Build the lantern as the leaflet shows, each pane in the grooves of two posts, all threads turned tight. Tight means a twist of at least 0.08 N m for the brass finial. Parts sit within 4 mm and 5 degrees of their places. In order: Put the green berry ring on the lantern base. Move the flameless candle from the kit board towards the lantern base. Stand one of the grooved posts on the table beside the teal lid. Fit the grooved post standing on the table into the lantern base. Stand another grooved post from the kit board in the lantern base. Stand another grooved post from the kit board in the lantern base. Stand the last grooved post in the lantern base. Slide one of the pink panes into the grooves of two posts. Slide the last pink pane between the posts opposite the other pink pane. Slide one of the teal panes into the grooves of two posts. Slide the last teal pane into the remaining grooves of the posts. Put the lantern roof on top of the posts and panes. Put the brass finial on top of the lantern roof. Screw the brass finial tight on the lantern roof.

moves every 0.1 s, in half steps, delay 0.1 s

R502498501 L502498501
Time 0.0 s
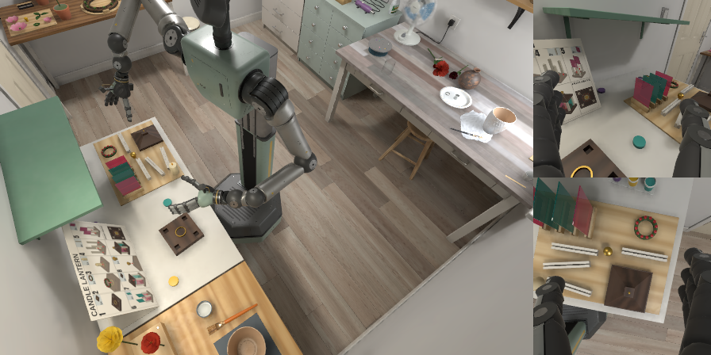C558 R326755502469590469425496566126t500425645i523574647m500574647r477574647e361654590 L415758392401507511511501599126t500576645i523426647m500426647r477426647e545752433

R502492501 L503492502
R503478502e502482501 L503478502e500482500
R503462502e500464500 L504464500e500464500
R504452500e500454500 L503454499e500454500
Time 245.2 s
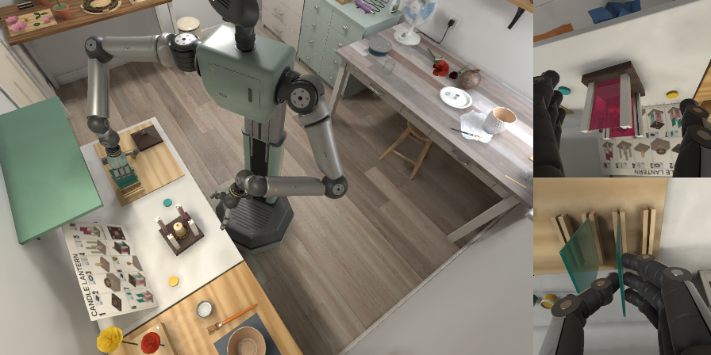C558 R331789436486598490557500418000t500491644i523507646m500507647r477507646e340672502 L453783386451586484525496403126t500576645i523426647m500426647r477426647e566729389

R524450496
R541450490499500502500
R568454481497498505500
R588454471495496509500
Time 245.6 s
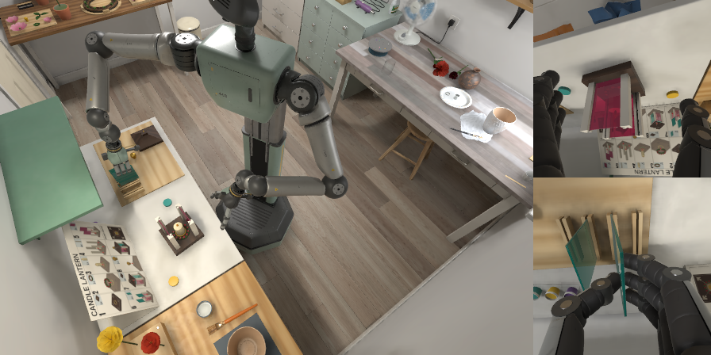C558 R340780434484598488558500418000t500491644i523507647m500507647r477507646e341670504 L453783386451586484525496403126t500576645i523426647m500426647r477426647e566729389

R600452463493496507500e496488453
R604448456492496505500
R599442446493494503500
R591438436493492500500
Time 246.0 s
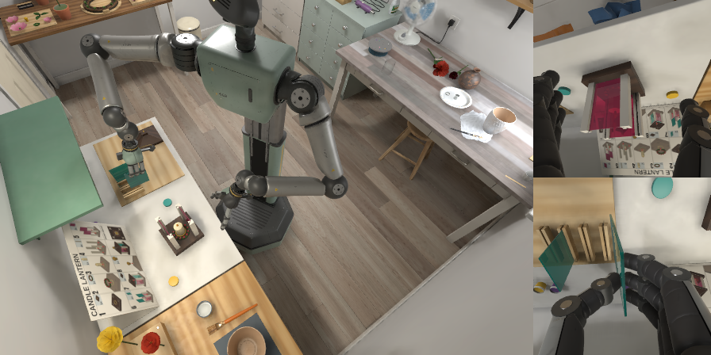C558 R363767422481596482561497421000t500491644i523507647m500507647r477507646e340668492 L453783386451586484525496403126t500576645i523426647m500426647r477426647e566729389

R582440423495492497500
R574446417497494493500e515468394
R577450411500494493500e524466388
R578458414502494492500e532472390
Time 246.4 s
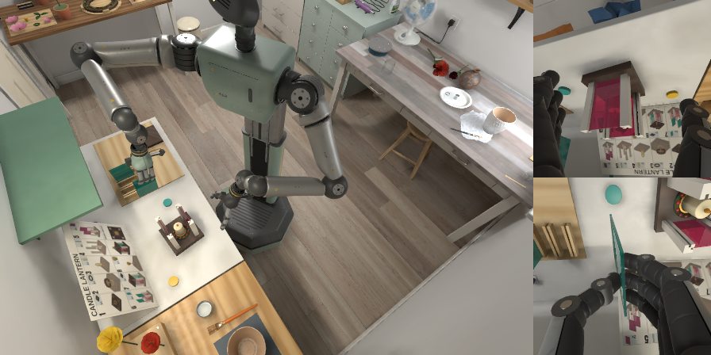C558 R378757405485597479565493424000t500491644i523507647m500507647r477507646e343661470 L453783386451586484525496403126t500576645i523426647m500426647r477426647e566729389

R579468420502494492500e540480396
R575476426503494495500e546482402
R563488443502496497500e546474418
R549496455e539476437
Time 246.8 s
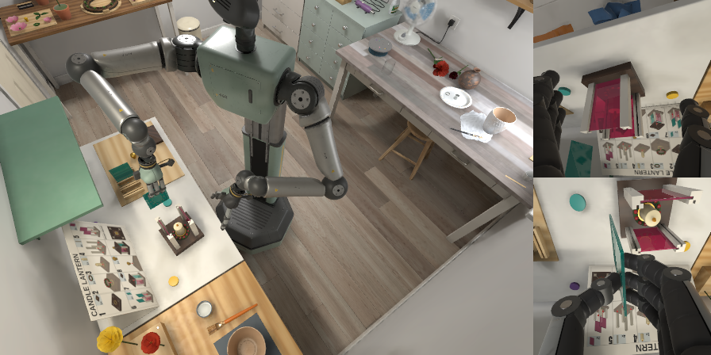C558 R393752389490598481567493426000t500491644i523507647m500507647r477507646e352656449 L453783386451586484525496403126t500576645i523426647m500426647r477426647e565729389

R530502474
R516504489501498498500
R507502497
hold
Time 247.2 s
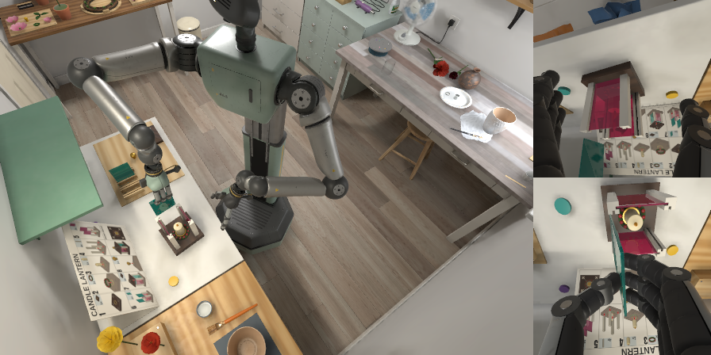C558 R398753384491598481568492427000t500491644i523507647m500507647r477507646e355655444 L454783386451586484525496403126t500576645i523426647m500426647r477426647e566729389

hold
hold
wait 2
R498498503
hold
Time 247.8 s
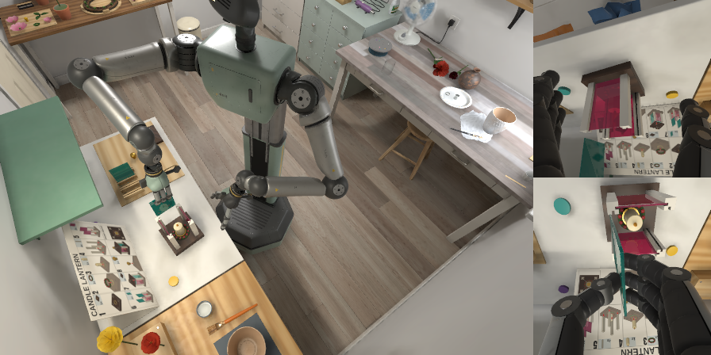C558 R398753384491598481568492427000t500491644i523507647m500507647r477507646e355655444 L454783386451586484525496403126t500576645i523426647m500426647r477426647e566729389

hold
hold
R501500503498502496500
R501500503497502493500
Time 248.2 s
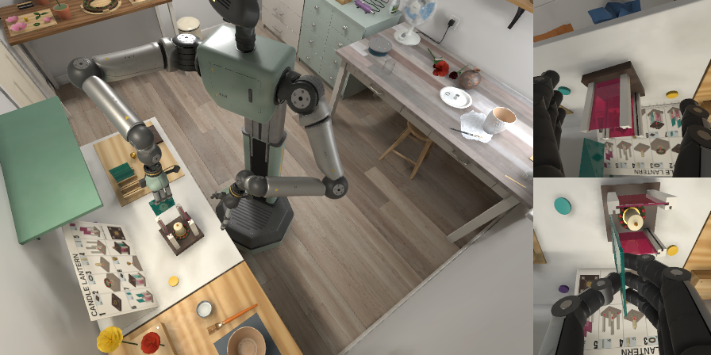C558 R397753384492598480567491427000t500491644i523507647m500507647r477507646e354656445 L454783386451586484525496403126t500576645i523426647m500426647r477426647e566729389

R500500504497500493500
R501500503497500493500
R499502502
R501504503498500499500
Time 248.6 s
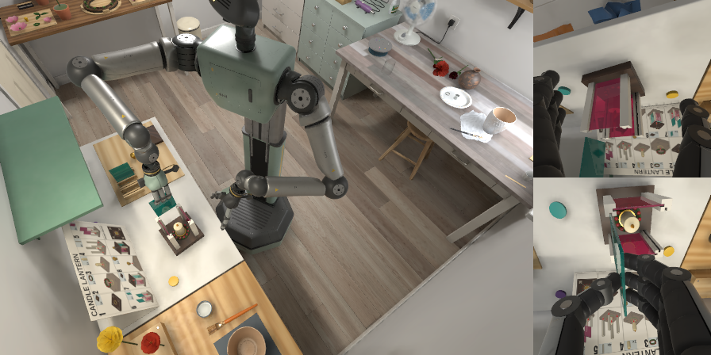C558 R397754385496598479567487427000t500491644i523507647m500507647r477507646e352657448 L453783386451586484525496403126t500576645i523426647m500426647r477426647e566729389

R502508501t500513494i500491496m500491496
R502512501
R502512501
R502512504
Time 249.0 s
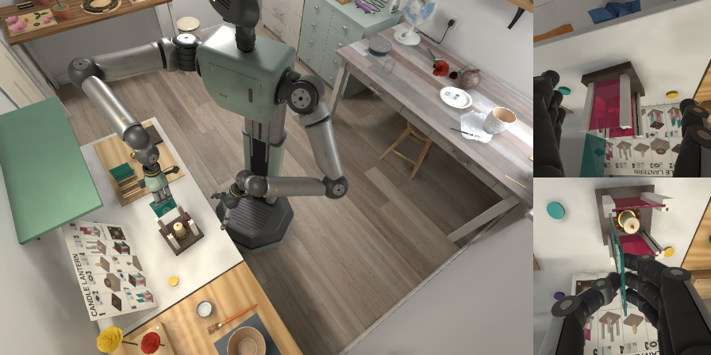C558 R397757384496598478567487427000t500491644i523507646m500507647r477507646e352659448 L454783386451586484525496403126t500576645i523426647m500426647r477426647e566729389

R501512503
R501510503
R501506503
hold
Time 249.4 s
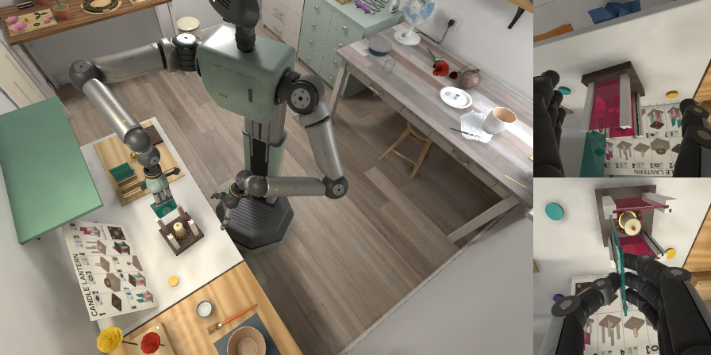C558 R397759385496598478567487427000t500491644i523507646m500507647r477507646e352660447 L453783386451586484525496403126t500576645i523426647m500426647r477426647e566729389

hold
hold
R502514504
R503536502
R502560501e507532485
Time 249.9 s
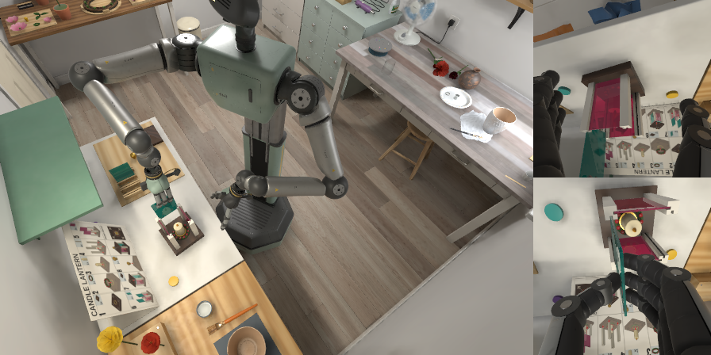C558 R397763385496598479567487427000t500491644i523507646m500507647r477507646e352662447 L454783386451586484525496403126t500576645i523426647m500426647r477426647e566729389

R500576500e507540485
R501582503e507546488
R502582504
R502570504
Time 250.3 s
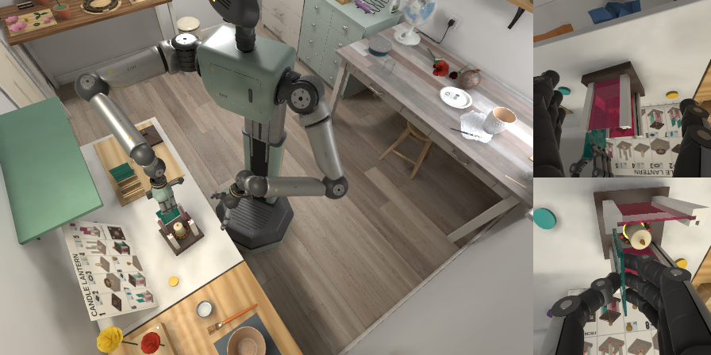C558 R397781385496598479567487427000t500491644i523507646m500507647r477507646e354672444 L453783386451586484525496403126t500576645i523426647m500426647r477426647e566729390

R501556503
R501534503
R502518501
hold
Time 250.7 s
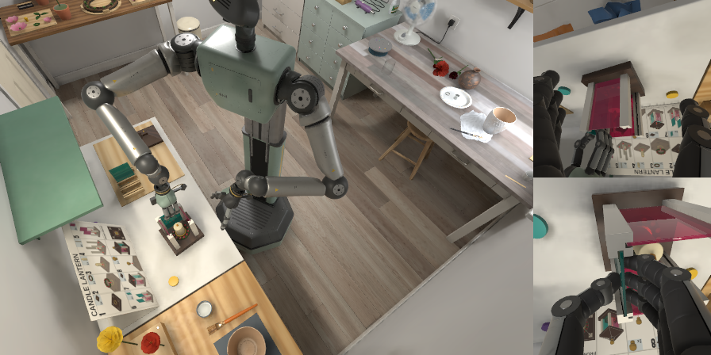C558 R397790384495598478567487427000t500491644i523507646m500507647r477507646e356678443 L453783386451586484525496403126t500576645i523426647m500426647r477426647e566729390

hold
hold
Rt500510495i500494497m500493497r500493497
Rt500503499i500498499m500498499r500498499
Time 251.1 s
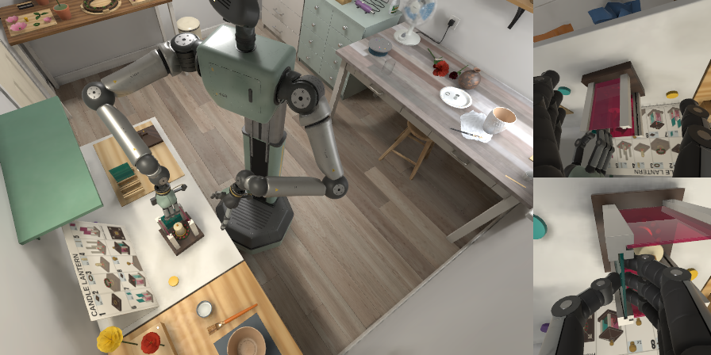C558 R397790385495598478567487427000t500490645i523507647m500508647r477508647e356678443 L454783386451586484525496403126t500576645i523426647m500426647r477426647e566729390

Rt500499500i500501500m500501500r500501500
hold
Rt500499500i500501500m500501500r500501500
Rt500499500i500501500m500501500r500501500
Rt500497500i500503500m500503500r500503500
Rt500492500i500507500m500507500r500507500
Rt500490500i500509500m500509500r500509500
Rt500493500r500507500
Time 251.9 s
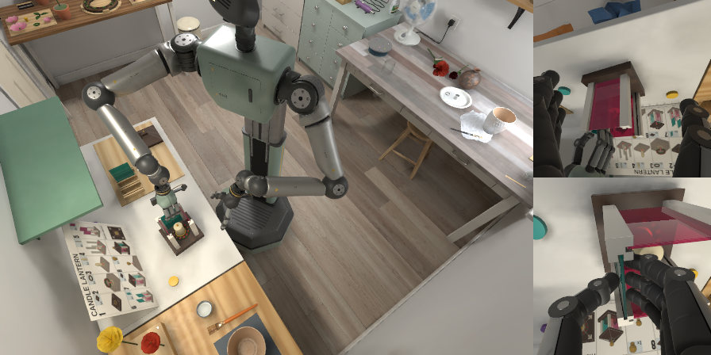C558 R397790385495598478567487427009t500486645i523512647m500512647r477512647e356678443 L454783386451586484525496403126t500576645i523426647m500426647r477426647e566729390

hold
hold
hold
R500490504
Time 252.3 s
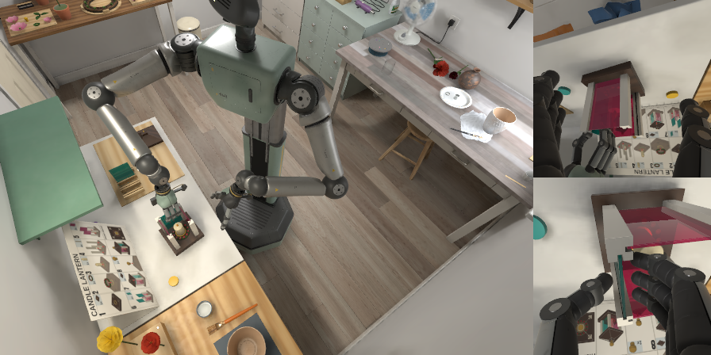C558 R397790385495598478567487427020t500480645i523518647m500518647r477518647e356678443 L454783386451586484525496403126t500576645i523426647m500426647r477426647e566729390

R500478507
R495460516
R485448528e480464525
R464448548496502502500e466460552
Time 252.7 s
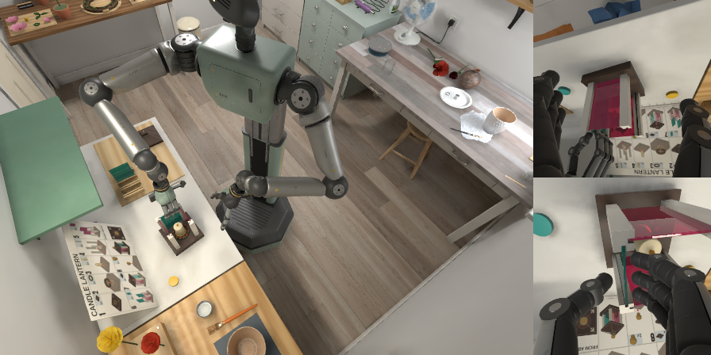C558 R396782387496597478567487427020t500480645i523518647m500518647r477518647e353673447 L454783386451586484525496403126t500576645i523426647m500426647r477426647e566729390

R442452568493504507500
R425468581492506509500
R409484587493506512500
R403496586494506513500e467494620
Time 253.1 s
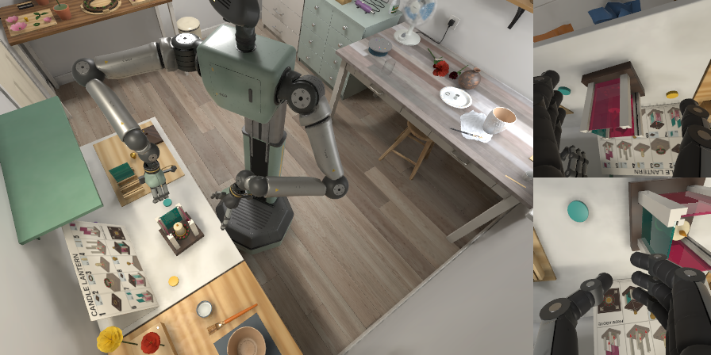C558 R377775406487595473565487425020t500480645i523518647m500518647r477518647e343669469 L453783386451586484525496403126t500576645i523426647m500426647r477426647e566729390

R400504584499508513500e478502617
R399508581504508512500e489514615
R399510581508508510500
R396512582511508505500
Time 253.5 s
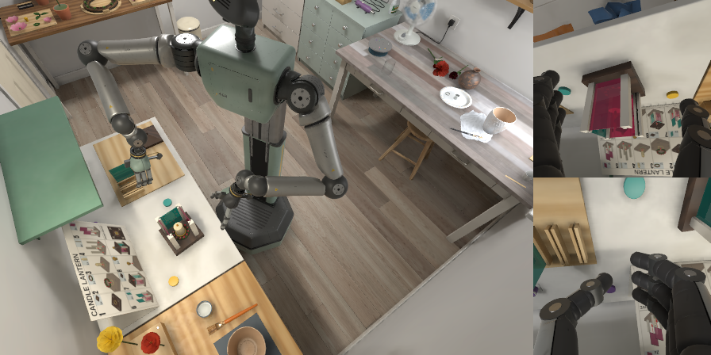C558 R357777423479595476561494421020t500480645i523518647m500518647r477518647e340670495 L453783386451586484525496403126t500576645i523426647m500426647r477426647e566729389

R398512578513506498500
R398514578514506492500
R407514572513506489500
R423516561510504492500
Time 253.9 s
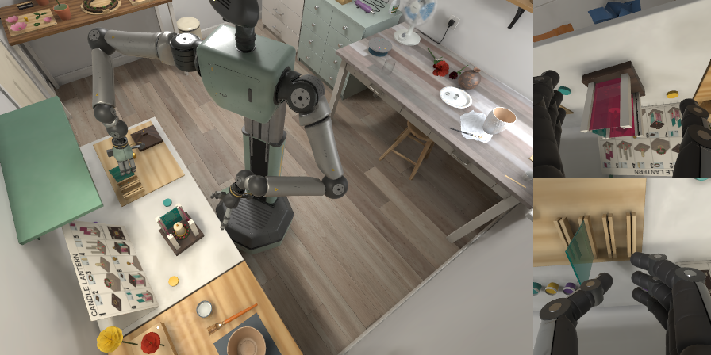C558 R335780440483598487557499418020t500480645i523518647m500518647r477518647e342670512 L453783386451586484525496403126t500576645i523426647m500426647r477426647e566729389

R440516548508502495500
R462514531
R481510516501500498500
R494504506500500500500
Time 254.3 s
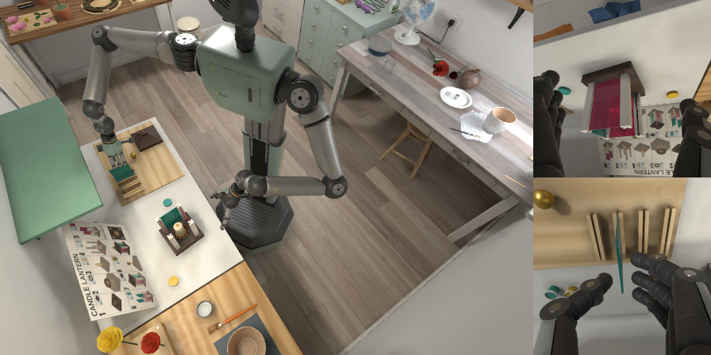C558 R326784448486599490557500418020t500480645i523518647m500518647r477518647e343671516 L453783386451586484525496403126t500576645i523426647m500426647r477426647e566729389

hold
hold
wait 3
R505496499
hold
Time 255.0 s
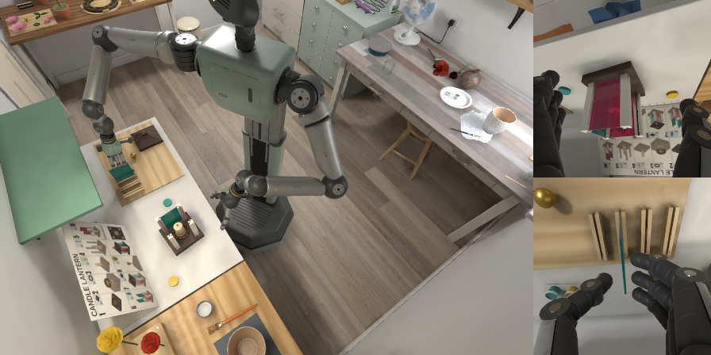C558 R326784448486599490557500418020t500480645i523518647m500518647r477518647e343671516 L453783386451586484525496403126t500576645i523426647m500426647r477426647e566729389

hold
hold
R500510500
R498522499
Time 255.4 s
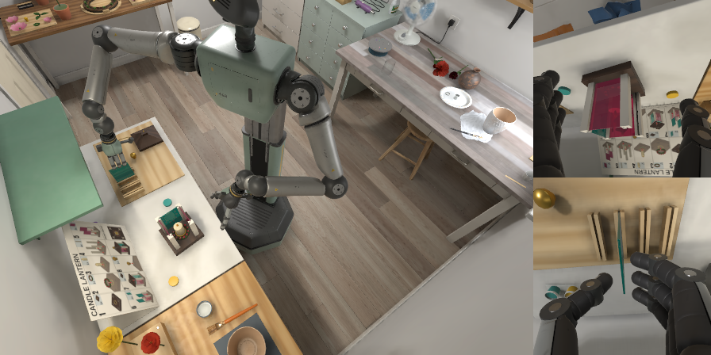C558 R326786447486598490557500418020t500480645i523518647m500518647r477518647e343671515 L453783386451586484525496403126t500576645i523426647m500426647r477426647e566729389

R498534496
R498540496
R499532497
R500518500
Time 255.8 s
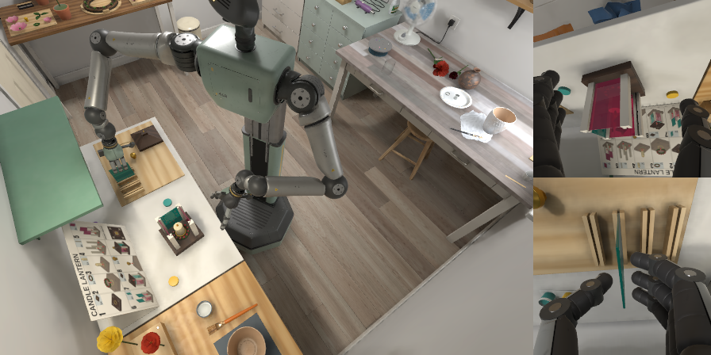C558 R325793446486599491557500418020t500480645i523518647m500518647r477518647e342673510 L453783386451586484525496403126t500576645i523426647m500426647r477426647e566729389

R502508501
hold
hold
hold
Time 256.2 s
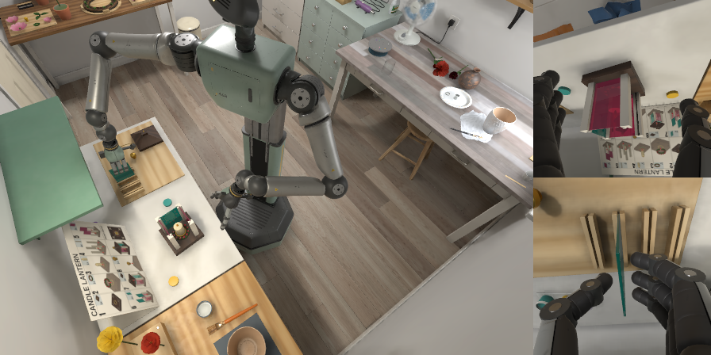C558 R324794446486598490557500418020t500480645i523518647m500518647r477518647e342673509 L453783386451586484525496403126t500576645i523426647m500426647r477426647e566729389

Rt500501500i500498500m500497500r500498500
Rt500504500i500495500m500494500r500495500
Ri500495500r500495500
Rt500504500i500495500m500494500r500495500
Rt500504501i500495500m500494500r500494500
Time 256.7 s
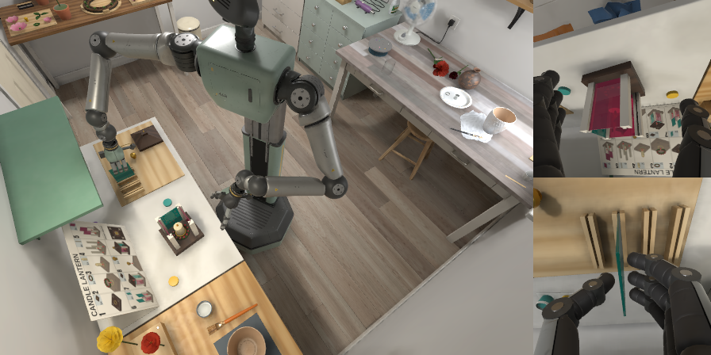C558 R324794446486598490557500418012t500484645i523513647m500513647r477513647e342673509 L453783386451586484525496403126t500576645i523426647m500426647r477426647e566729389

Rt500504501i500495500m500494500r500495500
Rt500505500i500495500m500494500r500494500
Rt500506500i500494500m500495500r500494500
R502496501t500506500i500495500
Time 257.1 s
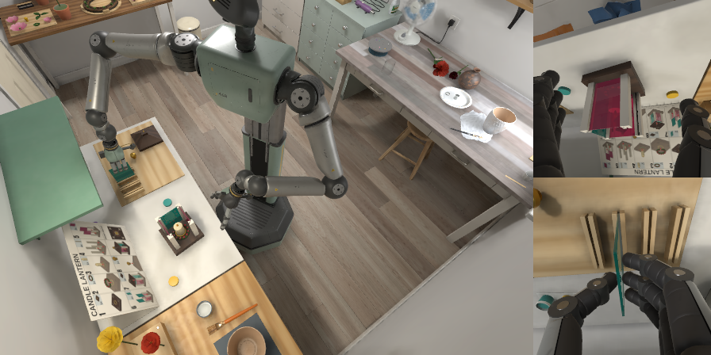C558 R324794446486598490557500418001t500488646i523507647m500506648r477507647e342673509 L453783386451586484525496403126t500576645i523426647m500426647r477426647e566729389

R502488501t500503499i500499499m500497499r500498499
R504480500t500508496i500497498m500494497r500496498
R506466501t500514492i500494496m500491495r500493496
R511452497t500516491i500492496m500490495r500492496
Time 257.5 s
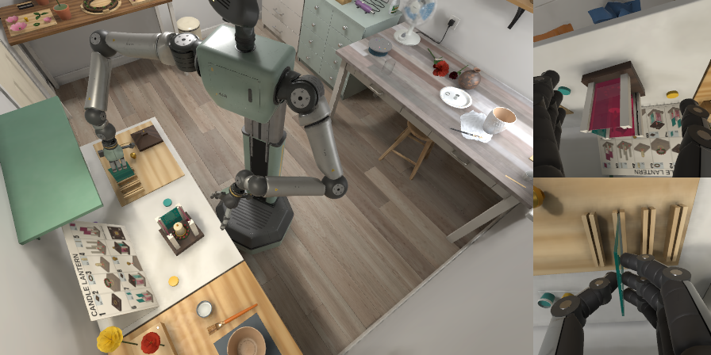C558 R325790446486598490557500418000t500490645i523506646m500506647r477506647e342672512 L453783386451586484525496403126t500576645i523426647m500426647r477426647e566729389

R529450492t500516492i500492497m500490495r500491496
R550454479499498502500
R576460467497498505500t500515493
R596462453496498507500
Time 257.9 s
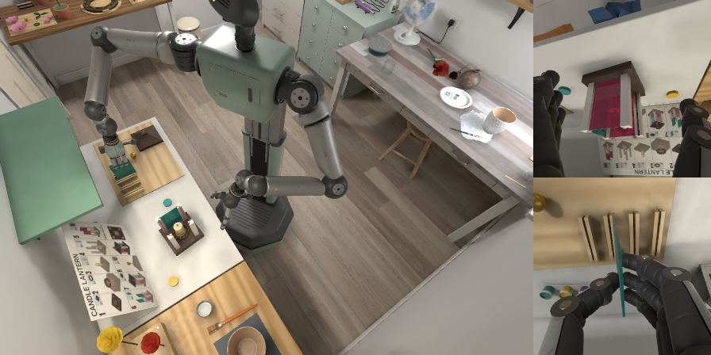C558 R335780442484598489557500418000t500490644i523506646m500505647r477505646e342671513 L453783386451586484525496403126t500576645i523426647m500426647r477426647e566729389

R607460444493498507500e488496446
R610456436490496508500e485490428
R604452433490496505500e488490416
R597448430490496501500e497486405
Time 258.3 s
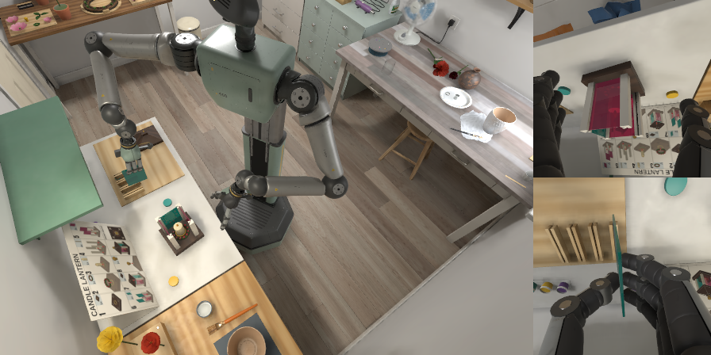C558 R357771427479596482560498420000t500490645i523506646m500505647r477505646e340669499 L453783386451586484525496403126t500576645i523426647m500426647r477426647e566729390

R591444424492496498500
R583442417493494496500
R583442410494494494500
R580444408497494493500e524470388
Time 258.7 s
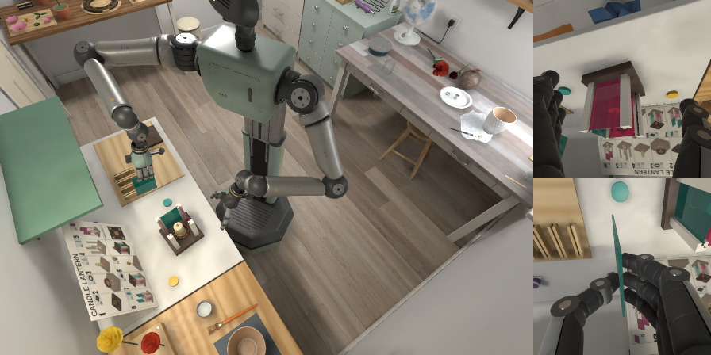C558 R375759409483595476563492422000t500490645i523506646m500505647r477505646e341665476 L453783386451586484525496403126t500576645i523426647m500426647r477426647e566729390

R579448405500494493500e536456384
R580456404502496492500e550448380
R585468402506496494500e561460378
R587478403508496495500e570480381
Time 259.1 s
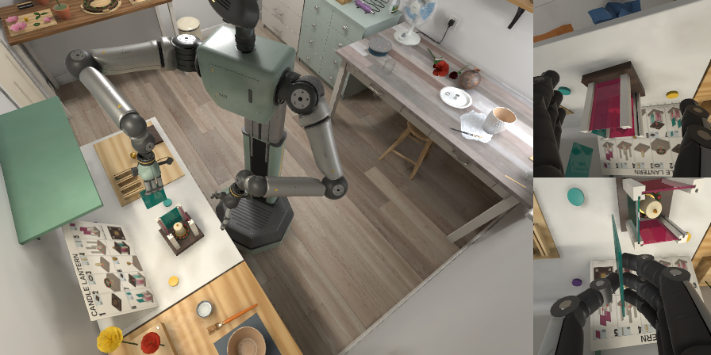C558 R392750387488597477565490425000t500490645i523506646m500505647r477505646e351655450 L453783386451586484525496403126t500576645i523426647m500426647r477426647e566729389

R586494412508496495500e575498393
R584504420508496495500e577506404
R571514438
R555518456501498498500
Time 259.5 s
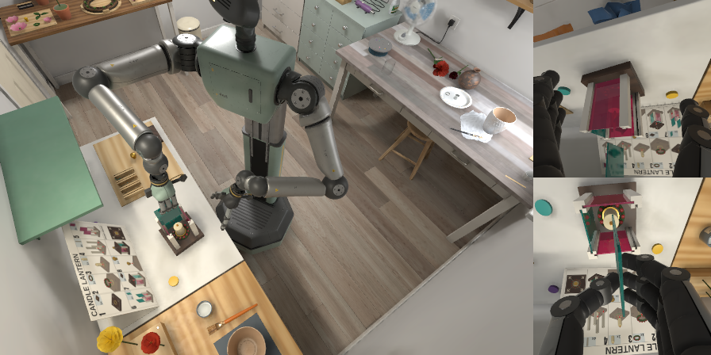C558 R410751370491598482566493425000t500490645i523506646m500505647r477505646e366656430 L454783386451586484525496403126t500576645i523426647m500426647r477426647e566729390

R533516476
R513510489
R504504498
hold
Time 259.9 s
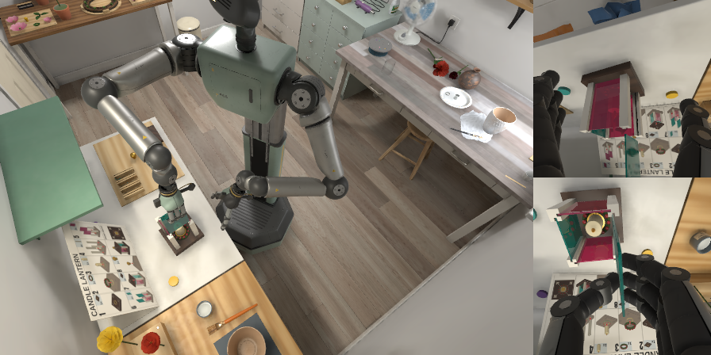C558 R414754366492598482567492426000t500490645i523506646m500505647r477505646e371658425 L454783386451586484525496403126t500576645i523426647m500426647r477426647e566729390

hold
hold
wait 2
R497500505
hold
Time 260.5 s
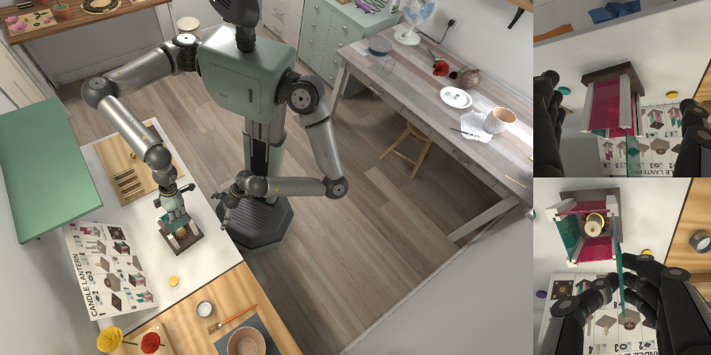C558 R414754365492598482567492426000t500490645i523506646m500505647r477505646e371658426 L454783386451586484525496403126t500576645i523426647m500426647r477426647e566729390

hold
hold
hold
R500500500497498501500
R500502500
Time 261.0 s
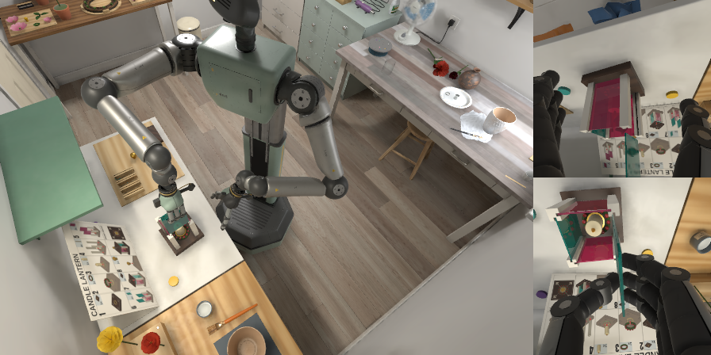C558 R414754366492598482567492426000t500490645i523506646m500505647r477505646e370659426 L454783386451586484525496403126t500576645i523426647m500426647r477426647e566729390

R500504504
R500506504
R501508503
R501510503
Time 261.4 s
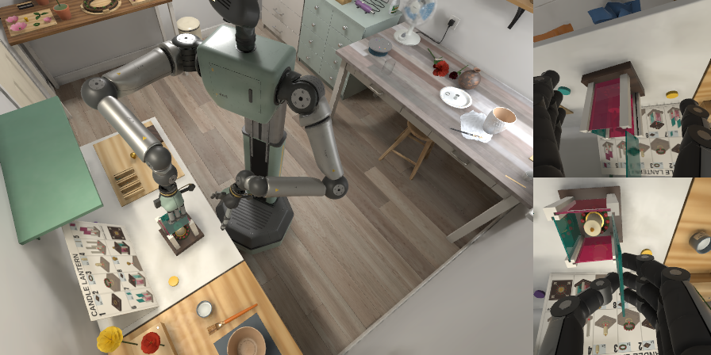C558 R414756366492598481567492427000t500490645i523506646m500505647r477505646e370660426 L454783386451586484525496403126t500576645i523426647m500426647r477426647e566729390

R501512503
R499512502
R501512503
Ri500491496m500489495r500493497
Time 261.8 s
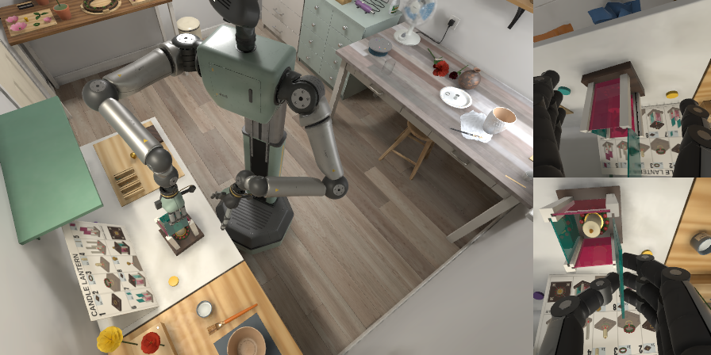C558 R414758365491598481567491427000t500490644i523507647m500505647r477505646e371661426 L454783386451586484525496403126t500576645i523426647m500426647r477426647e566729390

R498506503501500498500
hold
hold
R498500503
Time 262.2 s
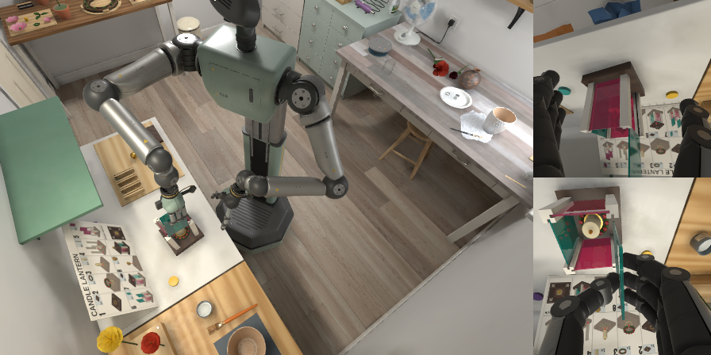C558 R414758365492598480567491427000t500490644i523507647m500505647r477505646e370661426 L454783386451586484525496403126t500576645i523426647m500426647r477426647e566729390

R498494503
R498488503
R500484504
R501482503
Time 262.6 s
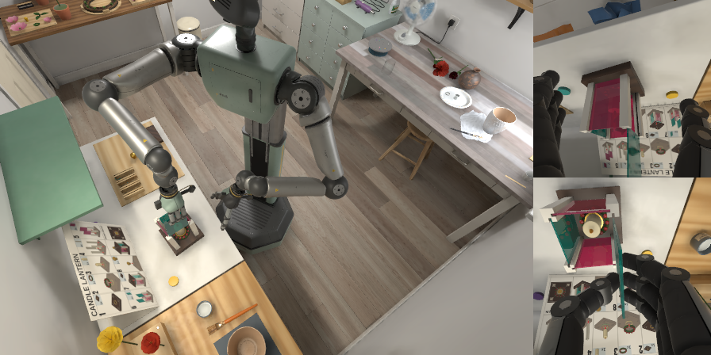C558 R414757365492598481567491427000t500490644i523506647m500505647r477505646e370660426 L453783386451586484525496403126t500576645i523426647m500426647r477426647e566729390

R501484503
R501490503
hold
hold
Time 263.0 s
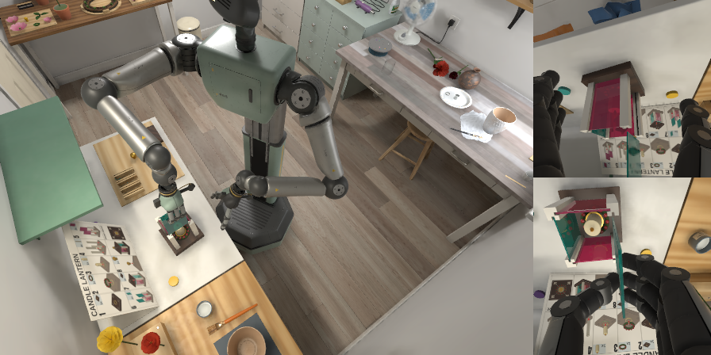C558 R414754366492598481567491427000t500490644i523506647m500505647r477505646e370659426 L454783386451586484525496403126t500576645i523426647m500426647r477426647e566729390

R499498502501500498500
R499498502503498495500
R499500502503498495500
R499502502503500495500
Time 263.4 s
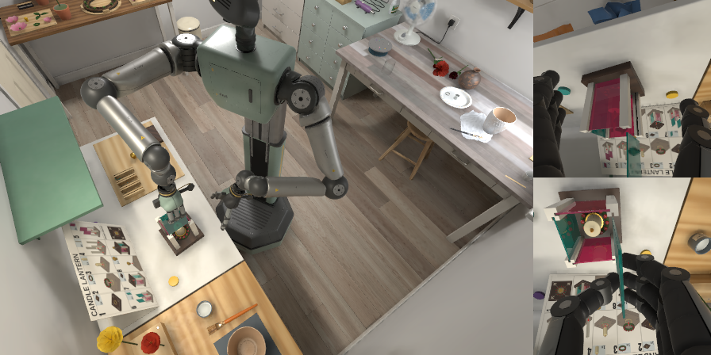C558 R414754365494598482568491427000t500490644i523506647m500505647r477505646e369659427 L454783386451586484525496403126t500576645i523426647m500426647r477426647e566729390

R499502502502500497500
R499504502
R501506503e505500496
R501510503e505500496
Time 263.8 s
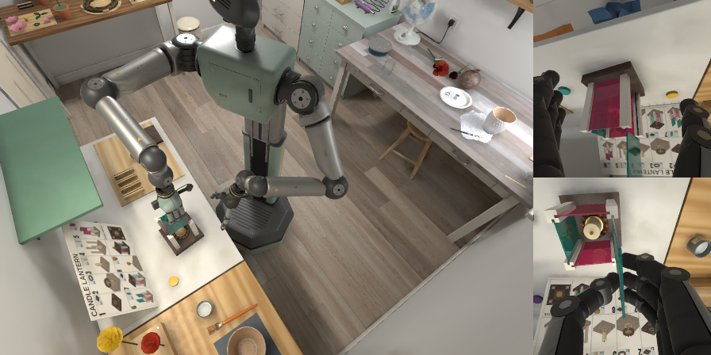C558 R414755365496599484568490427000t500490644i523506647m500505647r477505646e369660427 L454783386451586484525496403126t500576645i523426647m500426647r477426647e566729390

R501510503
R501510503
R501510503 L499498502
R500510504
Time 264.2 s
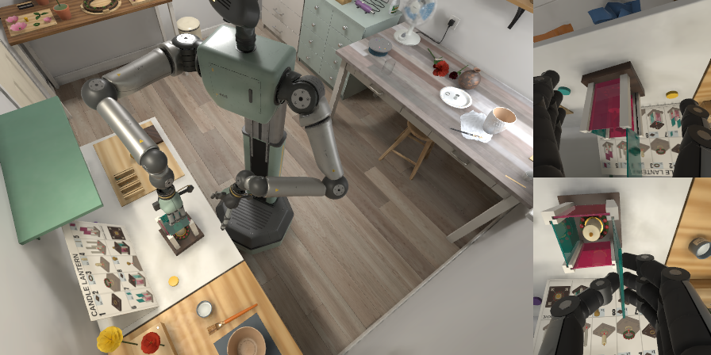C558 R414758365496599484568490427000t500490644i523506647m500505647r477505646e370661426 L454783386451586484525496403126t500576645i523426647m500426647r477426647e566729389

hold
R501500503
hold
hold
